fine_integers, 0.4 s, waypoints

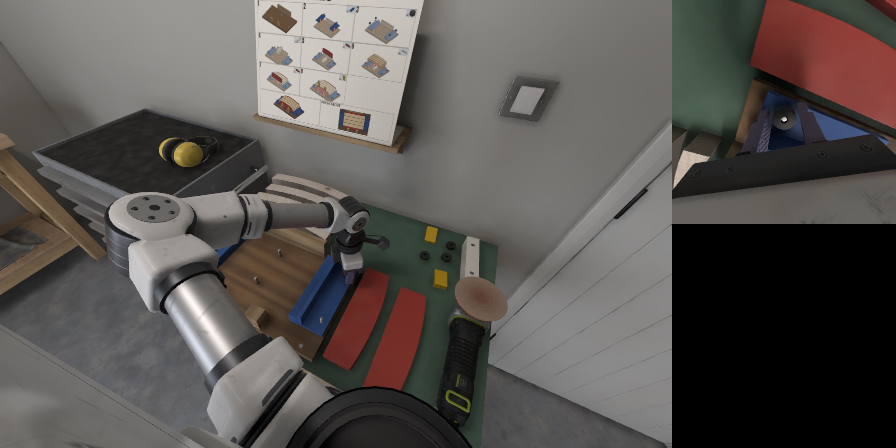R 652 159 44, 0 0 -100, -85 -53 0, 38. Base. Head 22 45. Camera 245 30 662, 66 27 -71, 37 -93 0
65176,15906,4449,-27430,15258,-34,3779,0,0,0,3839,7841

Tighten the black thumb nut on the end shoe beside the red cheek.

65199,15881,4463,-27368,15369,-35,1779,-7,13,1,3822,7841
